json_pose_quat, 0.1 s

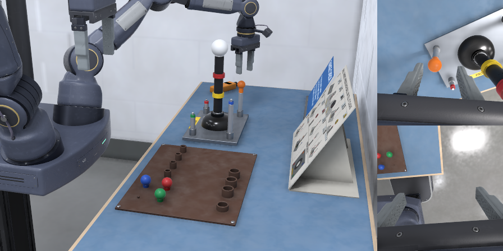R 366 -374 1229, 0 0 -100, 0 -100 0, 110. L 528 545 965, 0 0 -100, -49 -87 0, 52. Base. Camera 775 -1291 1482, -22 90 -37, 97 24 1
{"right": {"position": [0.366, -0.374, 1.229], "rotation": [0.000, 1.000, 0.000, -0.001], "gripper": 0.110}, "left": {"position": [0.528, 0.545, 0.965], "rotation": [0.001, 0.968, -0.253, 0.001], "gripper": 0.052}, "base": [0.000, 0.000, 0.000]}

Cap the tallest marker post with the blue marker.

{"right": {"position": [0.366, -0.375, 1.229]}, "left": {"position": [0.545, 0.506, 0.990]}}
